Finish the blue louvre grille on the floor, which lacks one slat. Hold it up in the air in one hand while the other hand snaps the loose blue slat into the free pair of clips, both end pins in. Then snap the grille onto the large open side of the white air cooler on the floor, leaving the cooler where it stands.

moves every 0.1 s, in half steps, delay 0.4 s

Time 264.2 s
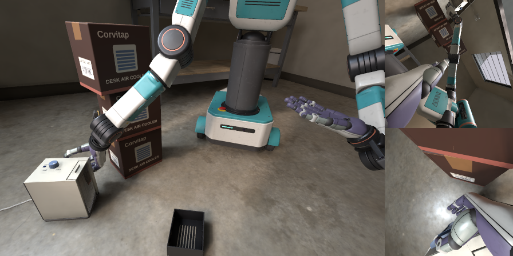C529 R405608380410541487530582550070t515505622i521590623m504590623r488591620l472591603e490513399 L588528357465407504578468446027t556396574i527359592m505350597r483358592l460379580e646517406

R503488500509502508500t500497500i500503500m500503500r500503500l500502499
R504488501509500508500t500499500i500501500m500501500r500501500l500501500
R504490495506492511500t500496500i500503499m500504500r500503500l500503499
R501494493507484514500t500498500i500501500m500502500r500501500l500501500
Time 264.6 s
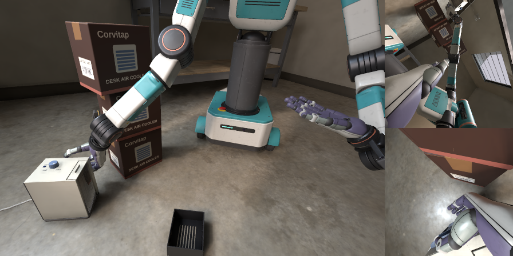C529 R405607380409541488529581551072t515504622i521591622m504591623r488592620l472592603e491513399 L588528357465407504578468446027t556396574i527359592m505350597r483358592l460379580e646517406

R502498491505482515500t500495500i500504499m500505500r500505500l500503498
R502498489505482515500t500499500i500501500m500501500r500502500l500501500
R502498489505478512500t500497500i500504499m500503500r500504500l500503499
R498498490506476508500i500502500r500502500
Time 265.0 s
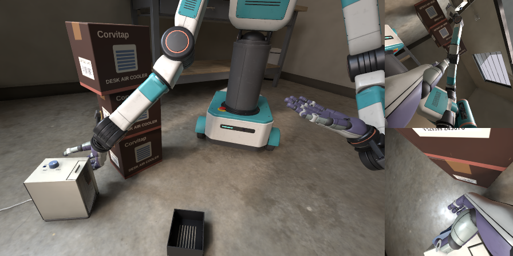C529 R405605379407534487521579557077t515501622i521594622m504594623r487594620l472594602e492514399 L588528357465407504578468446027t556396574i527359592m505350597r483358592l460379580e646517406

R496500489505476507500t500497500i500503499m500503500r500503500l500502499
R496500489505474507500
R498500490505474507500t500498500m500502500r500502500l499502499
R498500490505476507500t500498500i500502500m500502500
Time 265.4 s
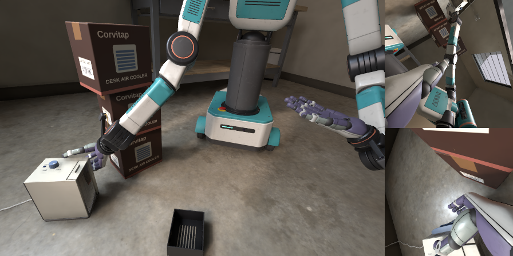C529 R406604377407526474504578563083t515498622i521597621m504597623r487598620l472596601e494516403 L588528357465407504578468446027t556396574i527359592m505350597r483358592l460379580e646517406

R498500487507476504500t500497500i500503499m500504500r500503500l500503499
R496500486510476504500t500498500m500502500r500501500l500501499
R496498483511476502500t500496500i500504499m500504500r500504500l500503498
R496500486511478502500t500498500i500502500m501502500r500502500l500501499
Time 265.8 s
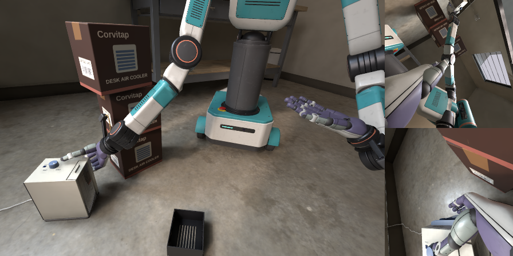C529 R405605374412523457488575565089t515495622i521599621m504600623r487601620l472598600e497519407 L588528357465407504578468446027t556396574i527359592m505350597r483358592l460379580e646517406

R498500487510482501500t500495498i500504498m501505498r500505498l500504498
R495500490510486498500t500498499i500502499m500502499r500501499l500501500
R495500490508488497500t500495498i500505498m500505498r500504498l500504497
R495500490508488497500t500498499i500502498m500502499l500502499
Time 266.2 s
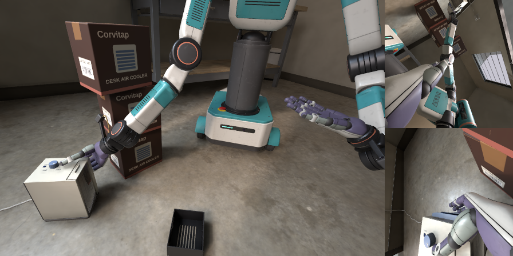C529 R405605369422525443473569567093t515491622i521603619m504604623r487605620l472601598e496520410 L588528357465407504578468446027t556396574i527359592m505350597r483358592l460379580e646517406

R495500490508488497500t500495497i500505497m500505497r500506497l500505496
R496500489508490497500t500495497i500504497m500504497
Rt500496498
R500500497501498498500
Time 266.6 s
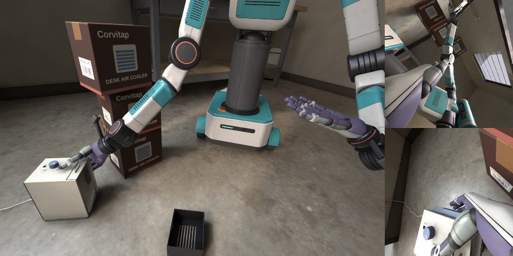C529 R404605367429531437467565569093t515487620i522607618m504608621r487608618l472605596e495520409 L588528357465407504578468446027t556396574i527359592m505350597r483358592l460379580e646517406

R500500500m500501500
hold
hold
Rt500501501i500499501m500499501r500499501l500499501
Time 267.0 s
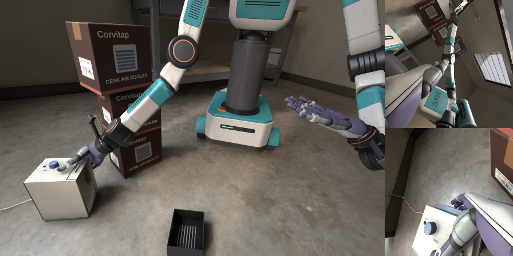C529 R403606365432534435465563570093t515483618i522611615m504612618r487613615l472608594e495519408 L588528357465407504578468446027t556396574i527359592m505350597r483358592l460379580e646517406

R500500497501498498500t500504501i500499500m500499500
R501500496501496496500t500514504i499495502m500496501r500497501l500498502
R501500496t500502501i500498501m500498501
R501502496501496496500t500514503i500493502m500495501
R498502496501496496500t501532502i500485504m500491502r500496502l500496502
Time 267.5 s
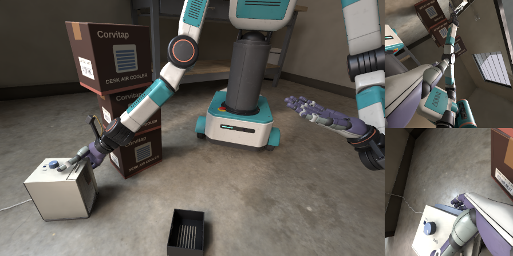C529 R403606365433535435465563570093t515483618i522610615m504612619r487612616l472608594e495519407 L588528357465407504578468446027t556396574i527359592m505350597r483358592l460379580e646517406

R500500494501496496500t502548498i499478504m500487502
Rt501542498i499483503r501492503
R500500500499502502500t495487498i500507499m500507500r500501500l500502499
Rt491480496i500510498m500511499r500502499l500503498
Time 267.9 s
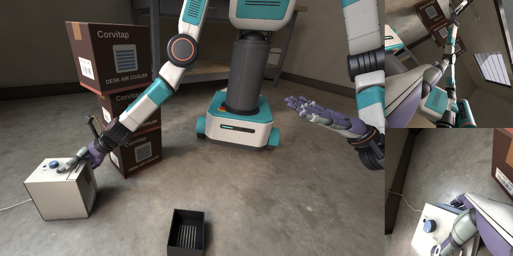C529 R404606364435537433465563569093t516489620i521607616m504609620r487610617l472606595e495518406 L588528357465407504578468446027t556396574i527359592m505350597r483358592l460379580e646517406

R501502498502500501500t489478494i501510497m500511498
R500500500t493486495i500504498m500504499
Rt500499499i500499500
Rt502504501m500499500
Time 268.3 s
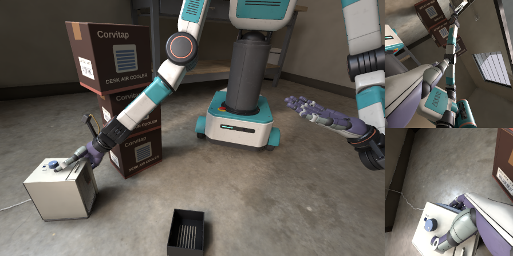C529 R403606364436537432465564568085t522501623i521601618m504601622r488608618l472603597e495517405 L588528357465407504578468446027t556396574i527359592m505350597r483358592l460379580e646517406

Ri500499500m500500499r500501500l500501500
R500502500t501502501
R500504500
R500506500t501500500i500501500
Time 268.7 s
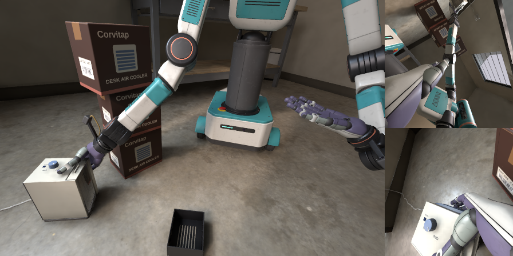C529 R403606364436537432464564568093t512480618i521609616m504611620r487610617l472605595e495518405 L588528356465407504578468446027t556396574i527359592m505350597r483358592l460379580e646517406

R500506500
R500504500
R502504501
Rt498502500
